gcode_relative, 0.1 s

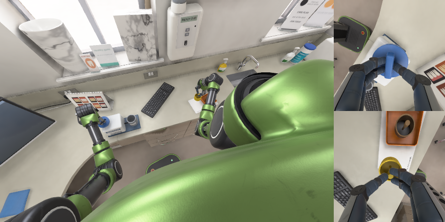R 483 -543 164, 0 0 -100, -98 -19 0, 3, tips 0 -11 145, 12 8 146, -12 10 147. L 592 255 189, -5 -2 -100, 92 38 -5, 11, tips 0 14 144, 12 -14 146, -12 -14 146. Base. Head -27 62. Camera 91 -31 949, 41 -21 -89, -45 -89 0

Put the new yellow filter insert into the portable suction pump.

T1 G91 G1 X3.4 Y24.3 Z3.2 A0.0 B0.1 C2.7 S0.0
T2 G91 G1 X0.0 Y0.0 Z0.0 A0.0 B0.0 C0.0 S0.0
